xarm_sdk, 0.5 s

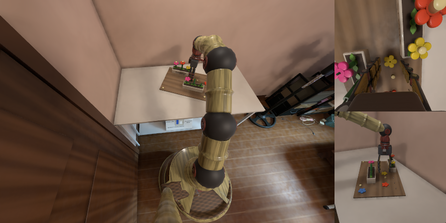R 748 -168 50, -1 0 -100, 84 -54 0, 57. Camera 45 177 730, 50 -9 -86, -18 -98 0
arm.set_servo_cartesian([748.0, -168.1, 49.9, -179.8, 0.2, 57.6])
arm.set_gripper_position(369)

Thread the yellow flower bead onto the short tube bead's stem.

arm.set_servo_cartesian([747.9, -169.2, 30.7, -179.8, 0.2, 57.6])
arm.set_gripper_position(337)
